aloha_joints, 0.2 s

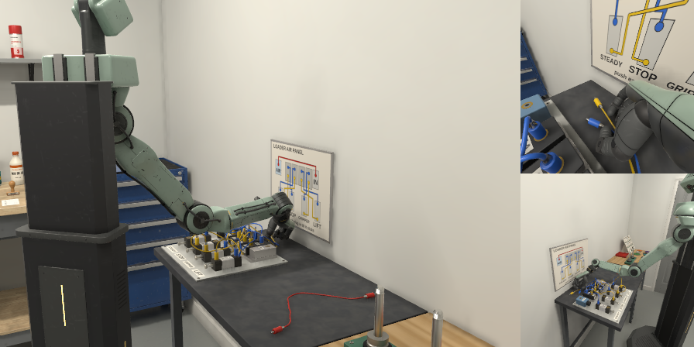R joints 43 34 62 38 -69 -17, 683 -331 9, 18 45 -87, 93 -36 0, 13, tips 22 34 129, 23 79 131, 8 52 89, -13 48 80. Torso joints 668. Base. Camera -1187 -768 651, 95 24 -19, 25 -97 0
[0.743, 0.585, 1.076, 0.670, -1.204, -0.298, 0.11, 0.022, 0.034, 0.129, 0.023, 0.079, 0.131, 0.008, 0.052, 0.089, -0.013, 0.048, 0.080, 0.668, 0.000, 0.000, 0.000]

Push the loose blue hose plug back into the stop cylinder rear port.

[0.725, 0.542, 1.146, 0.637, -1.181, -0.208, 0.11, 0.022, 0.033, 0.129, 0.023, 0.078, 0.131, 0.008, 0.052, 0.089, -0.013, 0.048, 0.080, 0.668, 0.000, 0.000, 0.000]
